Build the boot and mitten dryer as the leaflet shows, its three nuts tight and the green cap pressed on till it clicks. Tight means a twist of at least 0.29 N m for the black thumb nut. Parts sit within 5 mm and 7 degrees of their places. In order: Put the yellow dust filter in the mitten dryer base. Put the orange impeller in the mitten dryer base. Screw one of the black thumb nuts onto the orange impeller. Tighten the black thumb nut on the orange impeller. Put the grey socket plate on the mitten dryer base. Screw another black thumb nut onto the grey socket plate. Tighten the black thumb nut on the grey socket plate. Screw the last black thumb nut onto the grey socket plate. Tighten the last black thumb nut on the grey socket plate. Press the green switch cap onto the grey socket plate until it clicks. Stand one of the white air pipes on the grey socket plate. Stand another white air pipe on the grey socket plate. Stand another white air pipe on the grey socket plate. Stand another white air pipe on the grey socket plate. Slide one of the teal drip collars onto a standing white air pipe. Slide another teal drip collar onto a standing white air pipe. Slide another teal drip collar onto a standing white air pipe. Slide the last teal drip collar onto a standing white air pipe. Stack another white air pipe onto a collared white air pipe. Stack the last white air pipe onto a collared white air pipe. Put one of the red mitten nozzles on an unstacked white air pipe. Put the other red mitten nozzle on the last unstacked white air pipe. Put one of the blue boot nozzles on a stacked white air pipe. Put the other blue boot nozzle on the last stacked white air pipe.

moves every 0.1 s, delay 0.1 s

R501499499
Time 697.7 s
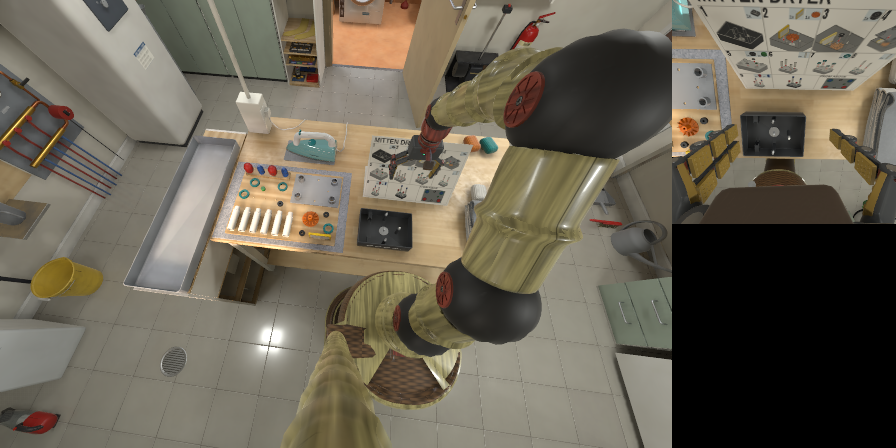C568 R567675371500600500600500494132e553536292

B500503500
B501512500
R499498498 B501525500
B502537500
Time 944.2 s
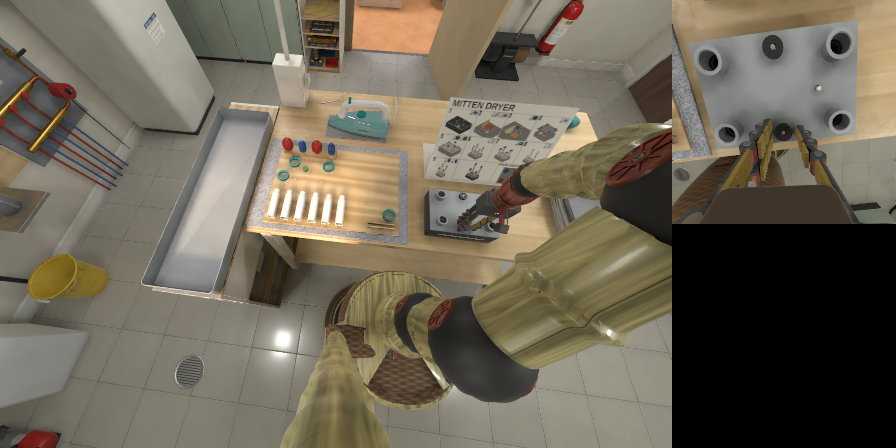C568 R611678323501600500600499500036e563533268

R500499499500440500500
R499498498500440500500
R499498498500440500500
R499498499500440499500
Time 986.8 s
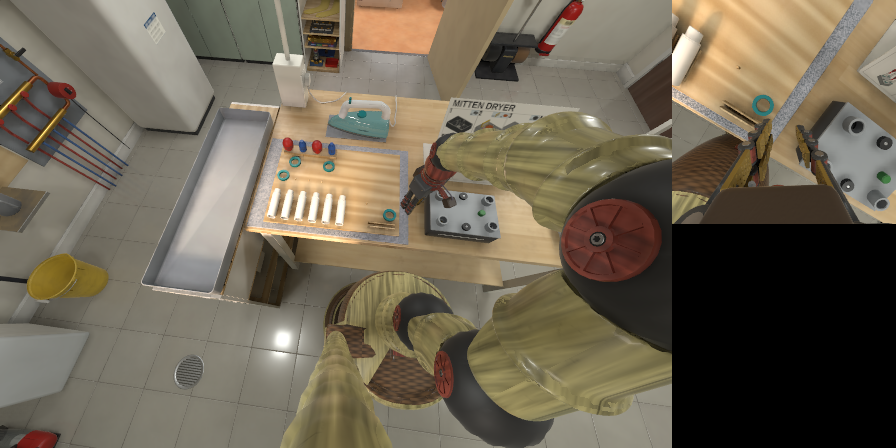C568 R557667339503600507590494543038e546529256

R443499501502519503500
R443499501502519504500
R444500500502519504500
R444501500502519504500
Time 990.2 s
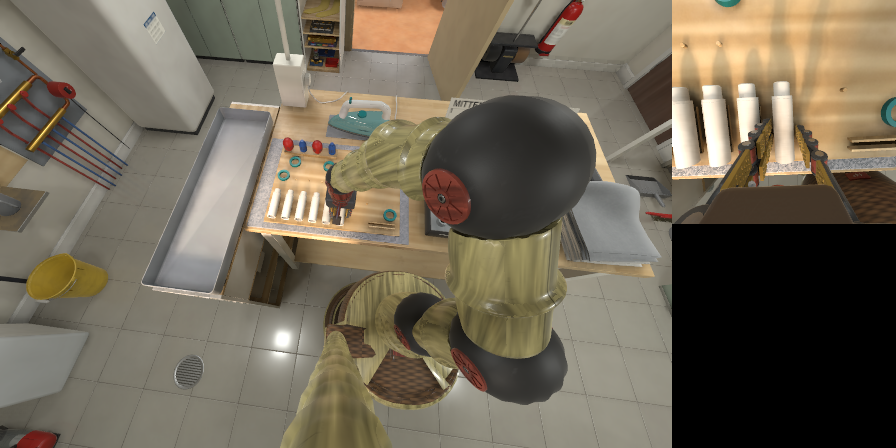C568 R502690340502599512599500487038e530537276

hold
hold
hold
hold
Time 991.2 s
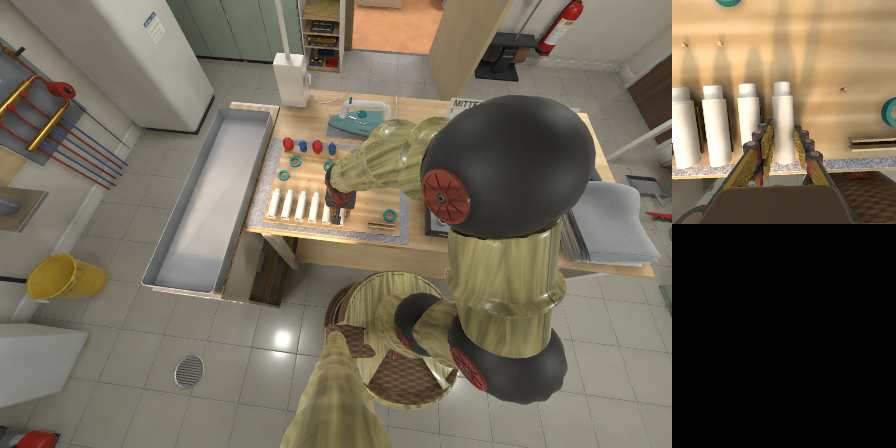C568 R502689340502599511599499487029e530537275

R511471499500498499500
R525471501499495495500
R537471502498492490500
R542475503497489486500
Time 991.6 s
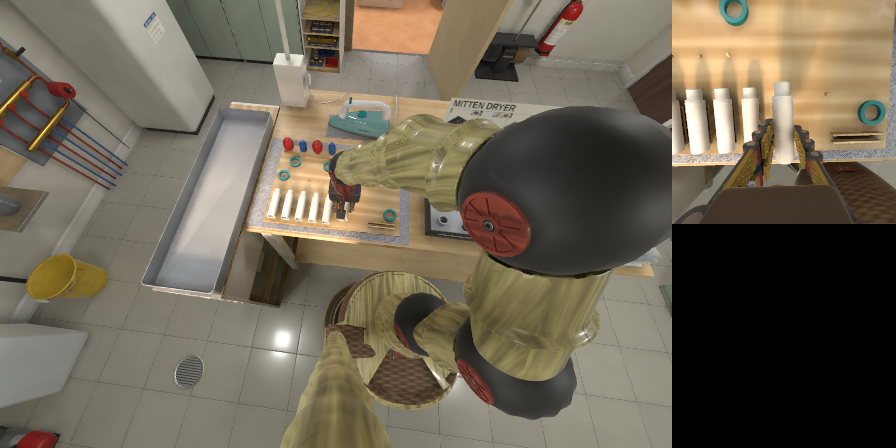C568 R508676341505599512600496492029e537532266

R541479502496487485500
R540482502495486484500
R540483502495486484500
R540484502494486484500
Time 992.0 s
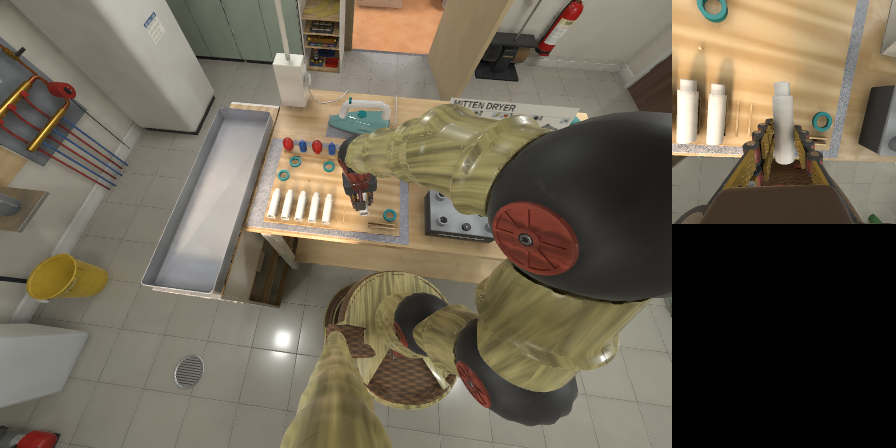C568 R522669342519598508598480508029e538531264

R541485501493487484500
R541485501493487484500
R541485502492487484500
R541485502491487484500
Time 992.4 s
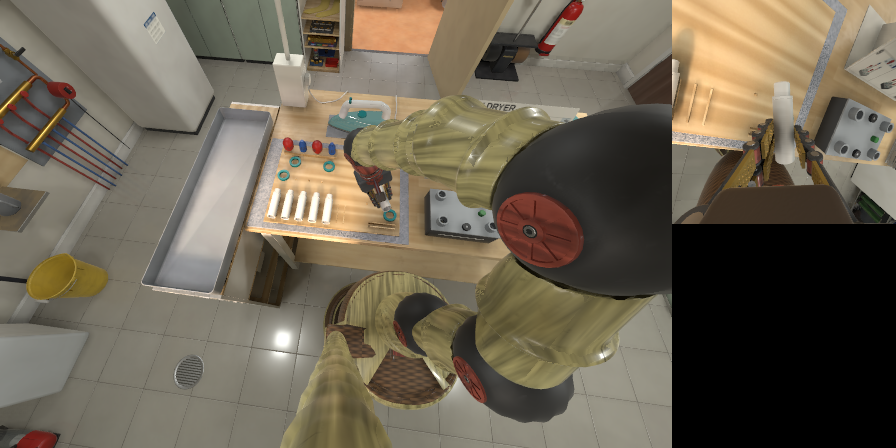C568 R540663343540592505587461531029e539530265

R540486502491488485500
R540486502490488485500
R541486501490488485500
R541486501489489485500
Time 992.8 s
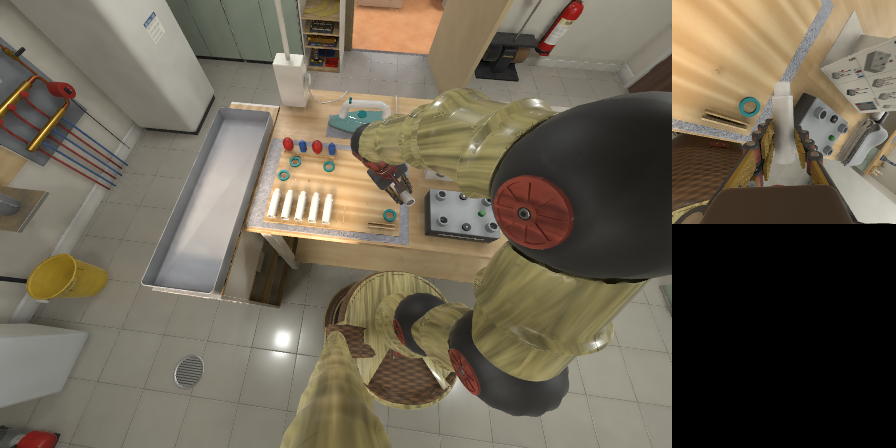C568 R556657344556583501571451550029e539530268

R541487501488489485500
R541487502487490485500
R541488502487490486500
R541489502487491486500
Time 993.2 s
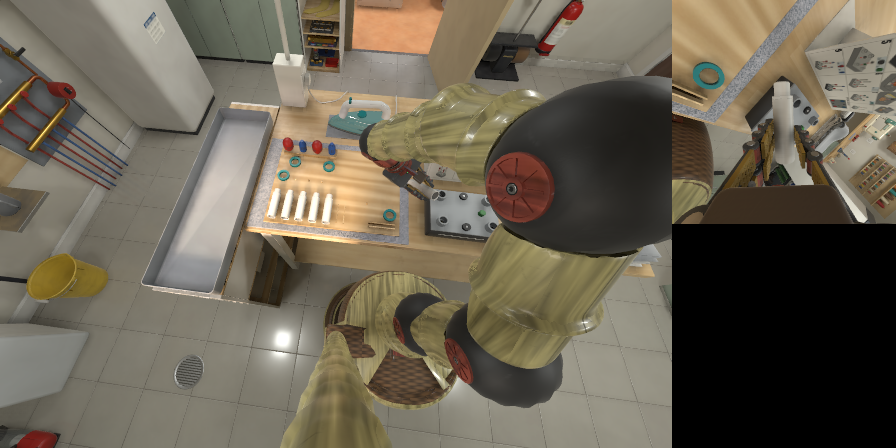C568 R572653344571570497553449568029e539531273

R541489502486491486500
R542490501486492486500
R542490502485492486500
R541491502485493487500
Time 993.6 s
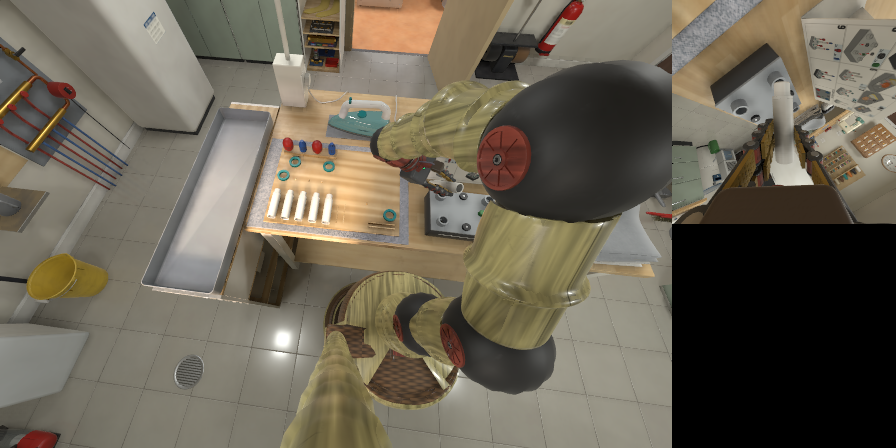C568 R588649345583556493536456582029e541534280

R541492502484493487500
R542494501484494487500
R542496502484495487500
R541497502484496487500
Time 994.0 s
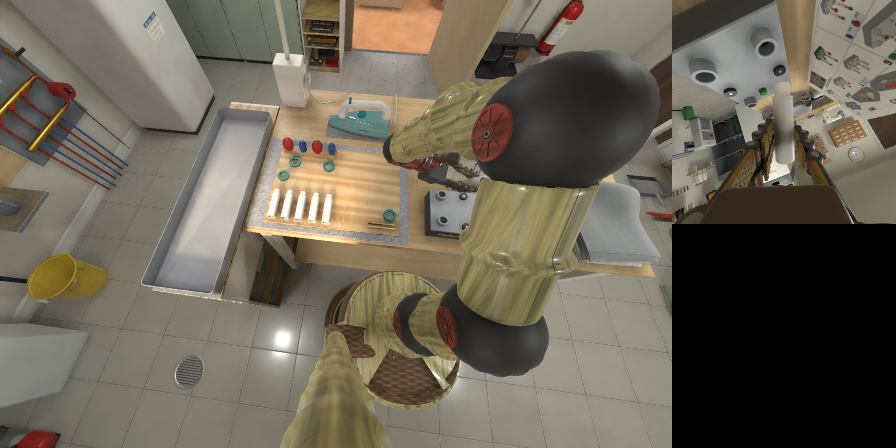C568 R605646346591539490523471593029e544537289

R542498502483496487500
R544501502483497487500
R545504502484497488500
R542510502487498491500
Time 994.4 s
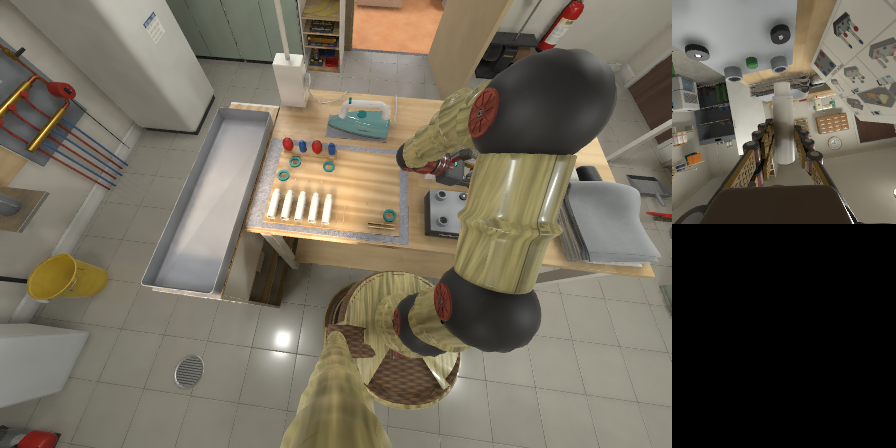C568 R622646347597521487516490598029e551545301

R536515501491499494500
R523519500496499497500
R510519500
R501512499
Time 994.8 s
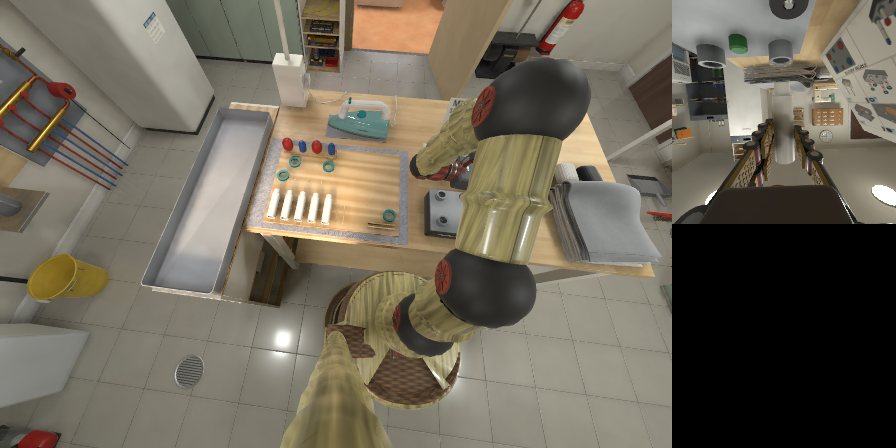C568 R633653347598512486514500599029e556552309

Re501505511
R500499499500500500500
hold
hold
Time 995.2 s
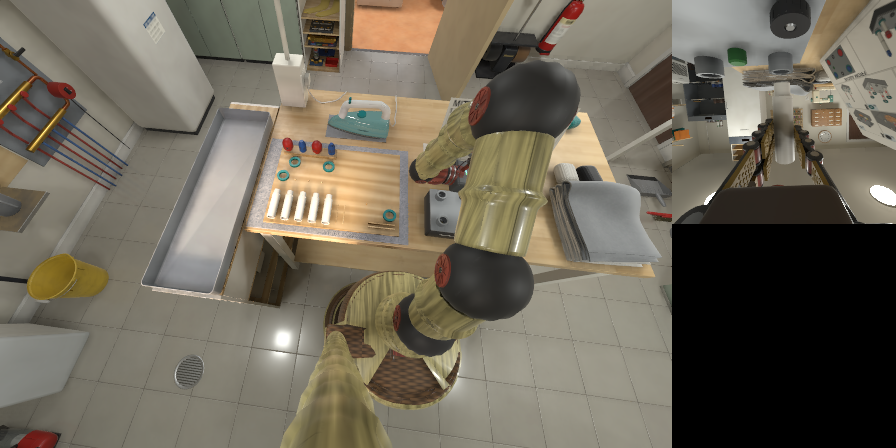C568 R634655348598512486514500599029e557553311

hold
hold
R499499498
hold
hold
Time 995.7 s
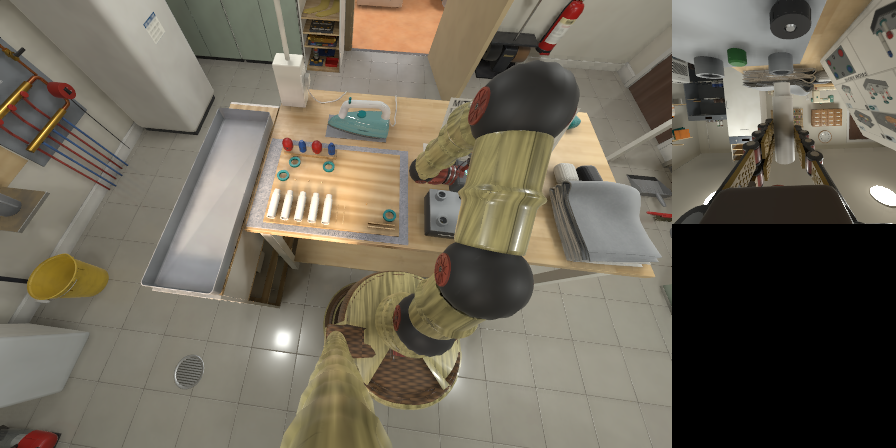C568 R634655348598512486514500599029e557553311

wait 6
R499504499
R499510499500500499500
R500513499
R500512499
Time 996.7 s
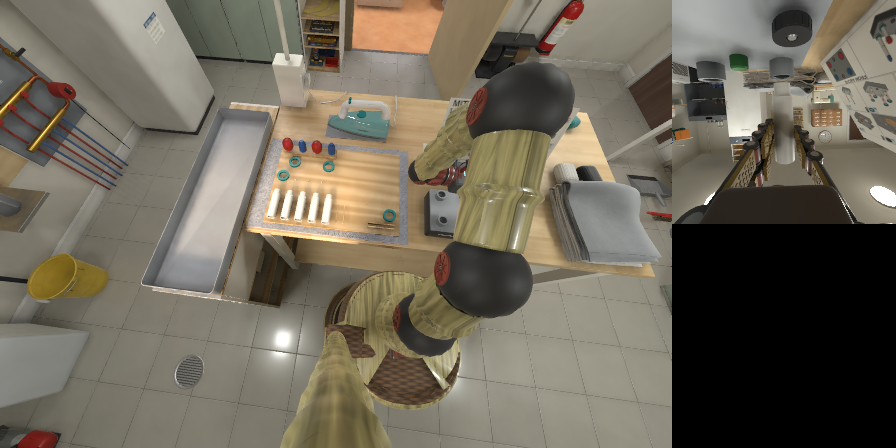C568 R633658348598511486514500599029e557556314

R500511499
R500510499
R500506499
hold
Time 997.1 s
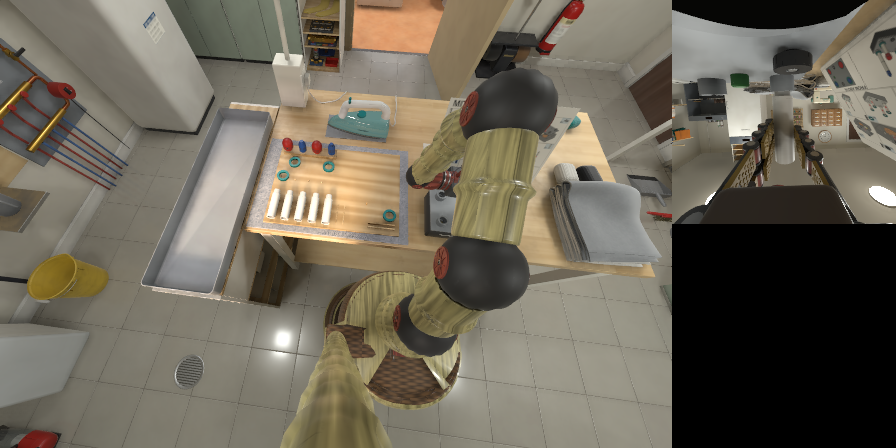C568 R634663347598511486514500599029e558559316

hold
hold
R500499499500500500514
hold
hold
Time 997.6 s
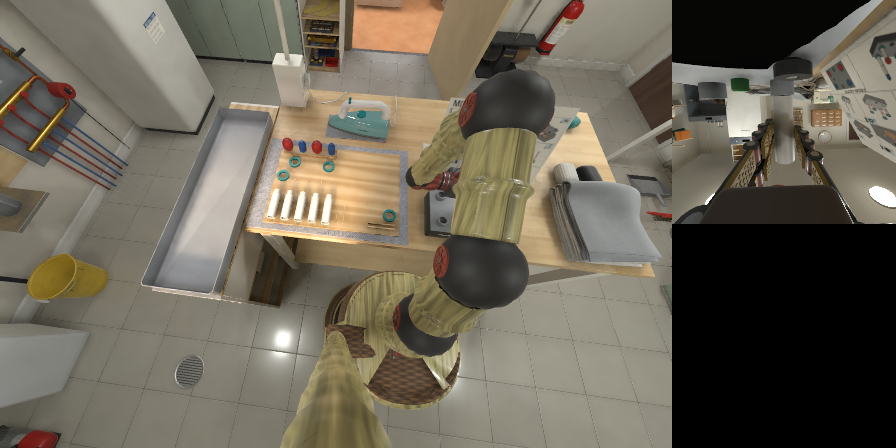C568 R633663348598511486514500599029e558559317

hold
hold
hold
hold
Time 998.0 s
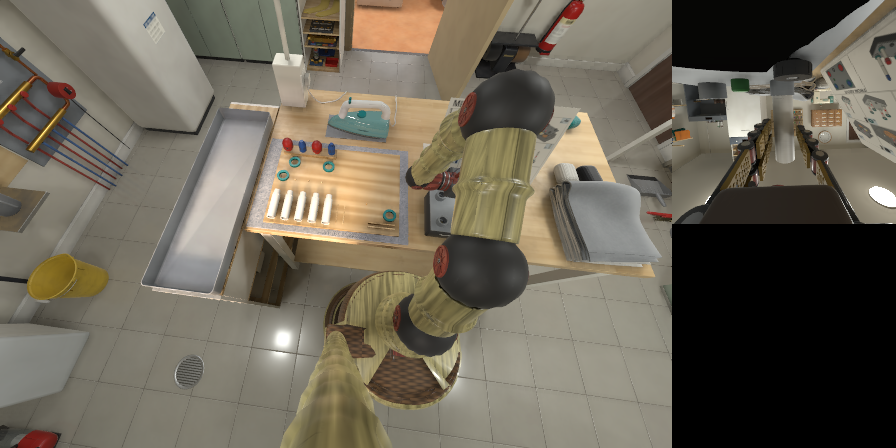C568 R633663348598511486514500599043e558559317

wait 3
R489496500
R478493501501500500494
R465491502502500501500
R458491502503500502500
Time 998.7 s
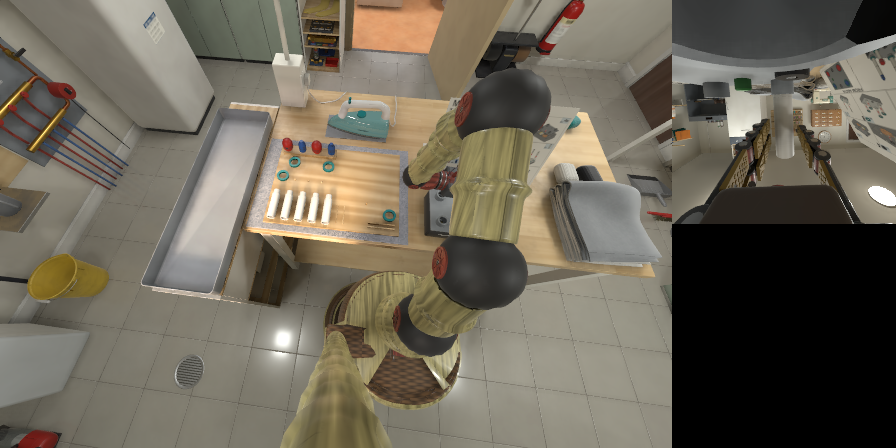C568 R629663348598511486514500599043e554558316

R452494501508500505500
R451497499513501509500
R454499497516502511500
R459499497516503512500
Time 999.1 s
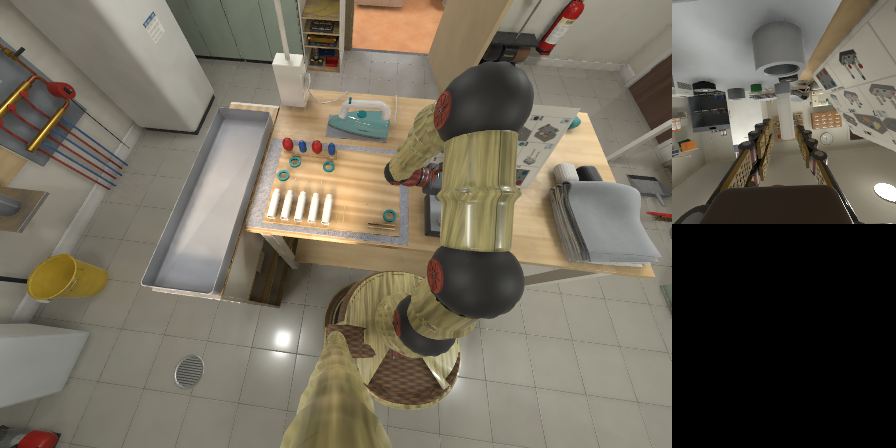C568 R612661349598519488514490599037e544553311

R462500497516504512500
R463501497517504513500
R462502496516505513500
R462501496516505513500
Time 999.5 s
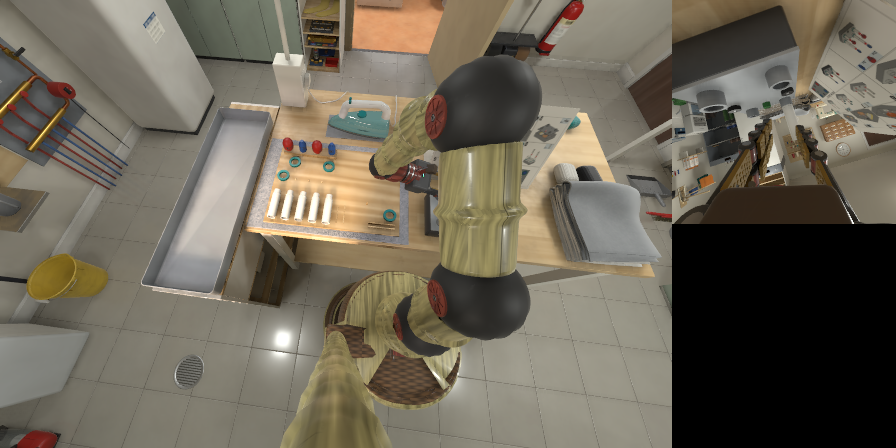C568 R593661348592538491522469593037e537544299

R461501497516506513500
R461502497516507513500
R462502497515507514500
R462502497514508514500
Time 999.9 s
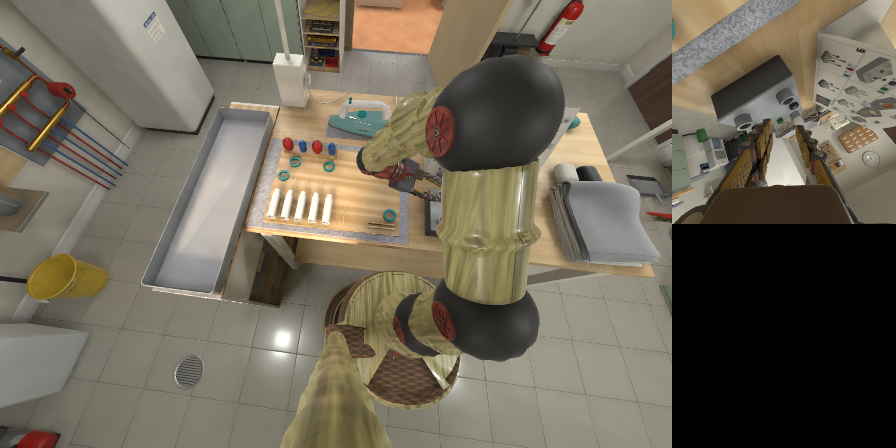C568 R577662347584555495535454582037e534539290

R462501496514509514500
R461501496514509514500
R461501496513509514500
R461501496512510514500
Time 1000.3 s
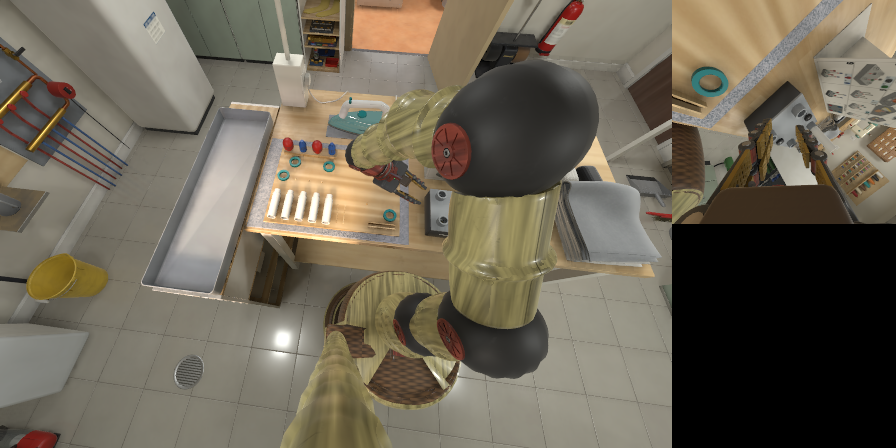C568 R561663346572569498552448567037e533535281

R461501497512511514500
R461501497512511515500
R461502497511511515500
R461501496510511515500
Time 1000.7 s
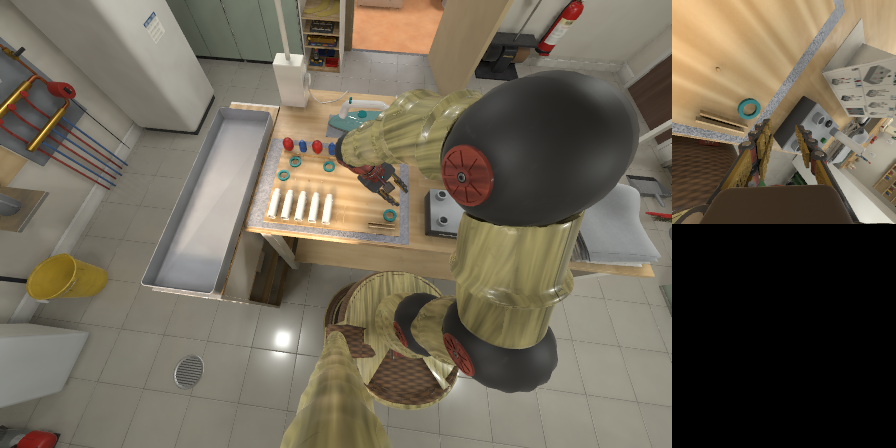C568 R546664345558581502570449550037e533533275

R461501497510512515500
R461501496509513515500
R461501496508513516500
R461501497508513516500
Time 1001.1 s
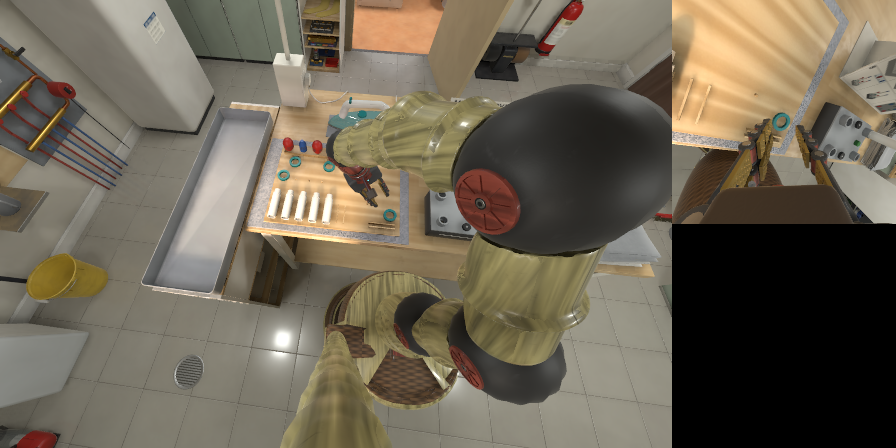C568 R530665344542590505586458531037e534532270

R461502497507513516500
R461502496506513515500
R461503496506513516500
R460504497505514516500
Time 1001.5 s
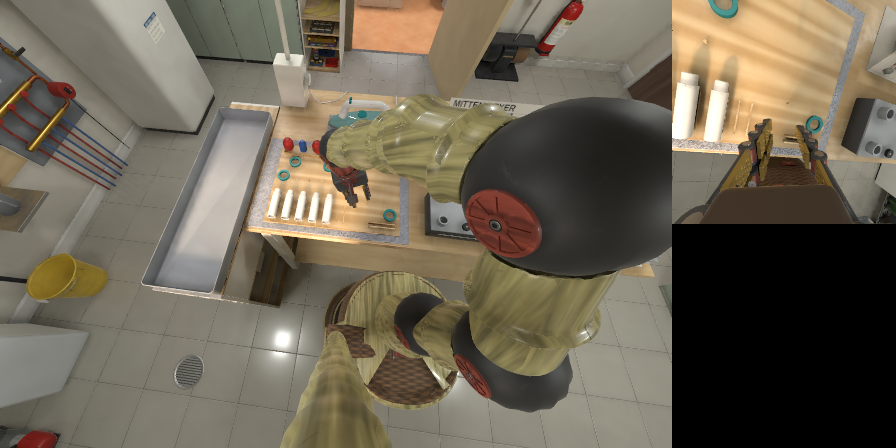C568 R513667343525597508596475511037e534531267

R459505496504514516500
R457507497503513515500
R460511496503510512500
R465514497502506509500
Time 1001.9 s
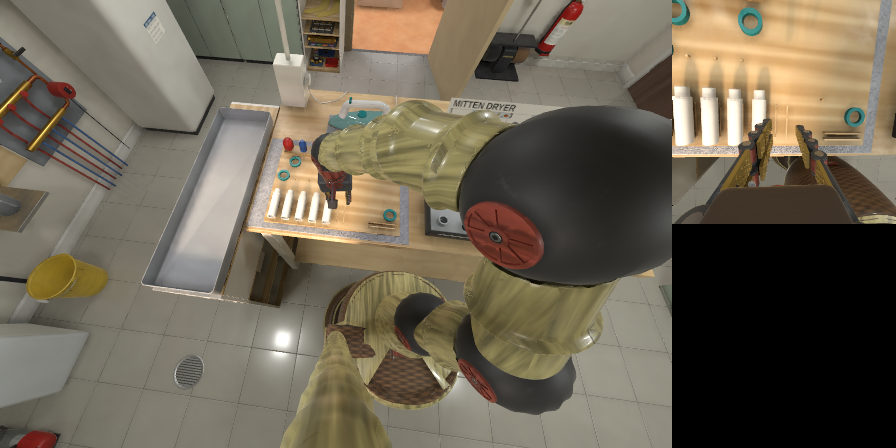C568 R497670342507599511599494492037e532532268

R478517497501503505500
R490516499
R498510499
hold
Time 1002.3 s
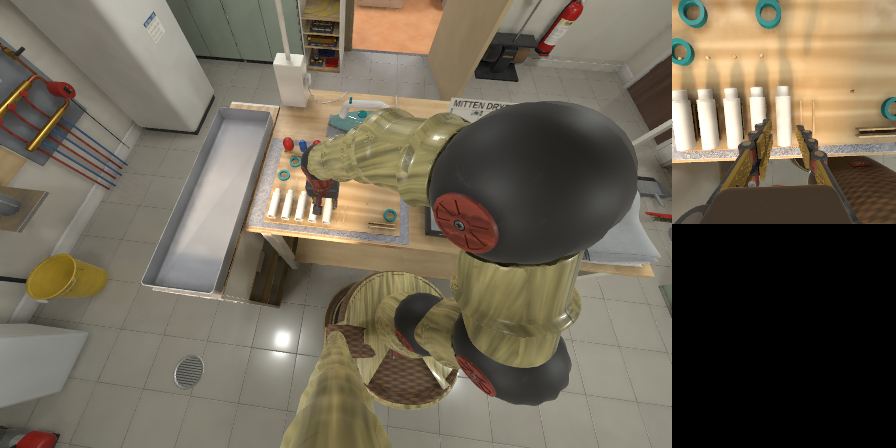C568 R489676342503599512599499488037e529534271

R501499498500500501500
hold
hold
R501507500
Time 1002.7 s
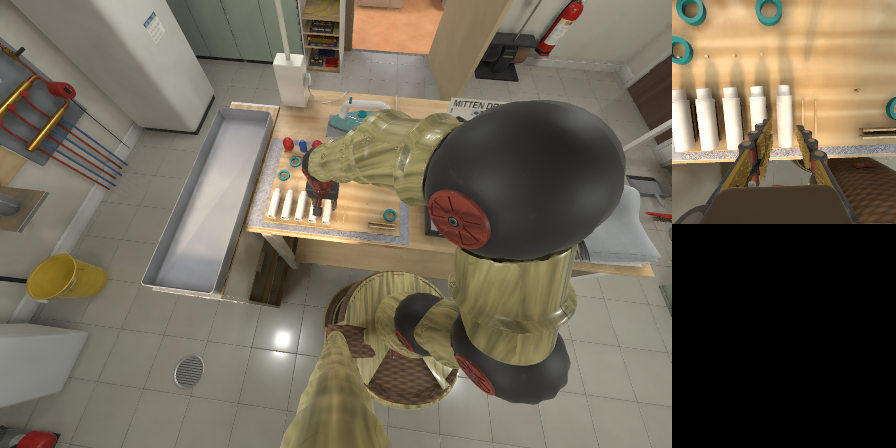C568 R488677342502599512599500488037e529534271

R502516500
R502523499500501500500
R501521499
R501519498
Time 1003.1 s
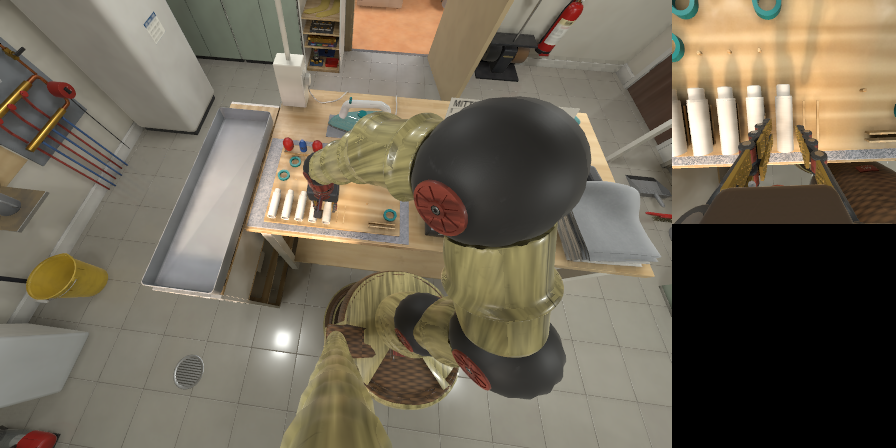C568 R489683342502599512599500488037e526536275

R502516498
R501509499
hold
hold
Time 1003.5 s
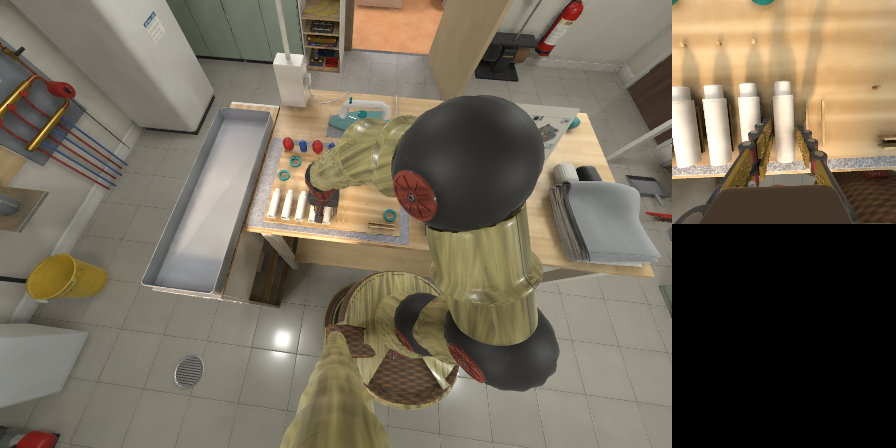C568 R489690342502599512599500487037e524539279

R501498499500500500462
hold
hold
hold
hold
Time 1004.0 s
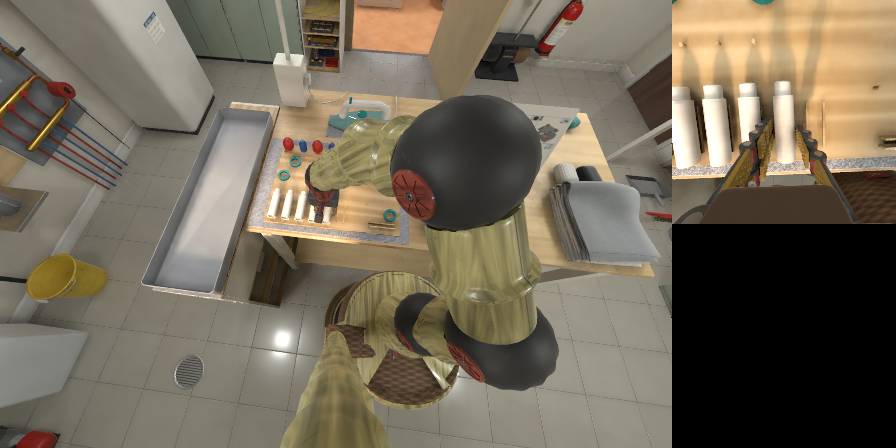C568 R489690342502599512599499487031e524539279

hold
hold
hold
hold
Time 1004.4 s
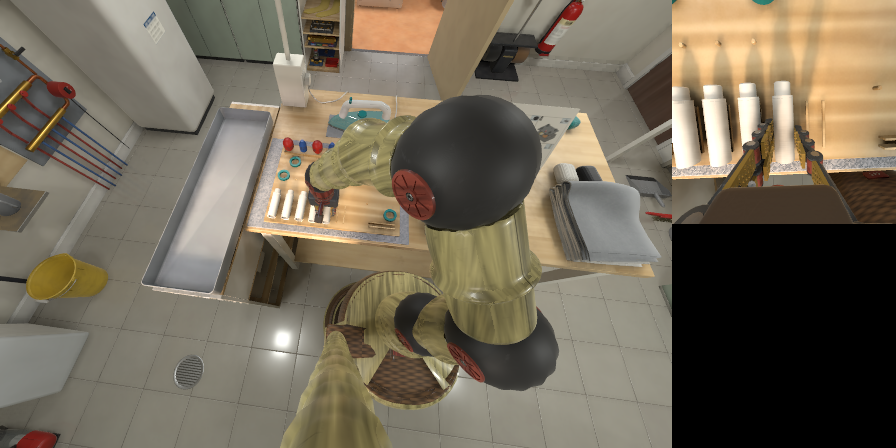C568 R489690342502599512599499487029e524539279

hold
hold
hold
R502498499
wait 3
R501489499
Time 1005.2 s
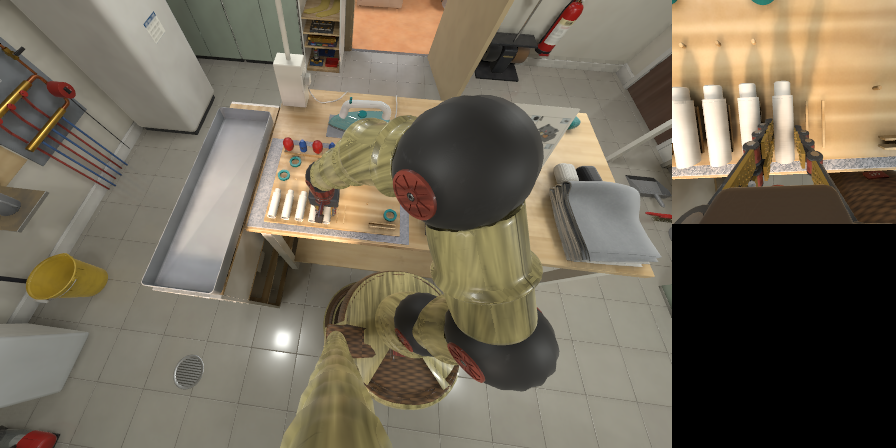C568 R489690342502599512599500487029e524539279

R502479499
R505471498500499500500
R511470497500498499500
R525470496499496495500
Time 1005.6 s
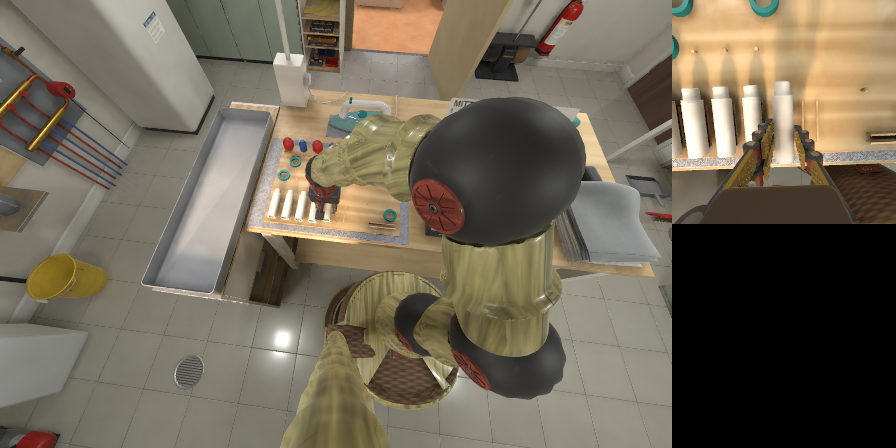C568 R491681341502599512599500489029e529535273

R539471495498492491500
R545475494497489487500
R545479494496487485500
R543482494495487484500
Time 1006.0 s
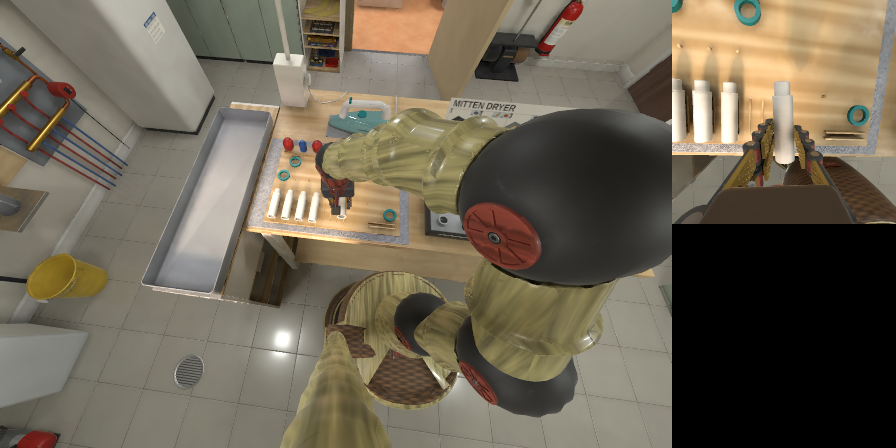C568 R506671340514598510599485503029e534531266

R543484494495486483500
R543484494494486484500
R543484493493487484500
R544485493492487484500
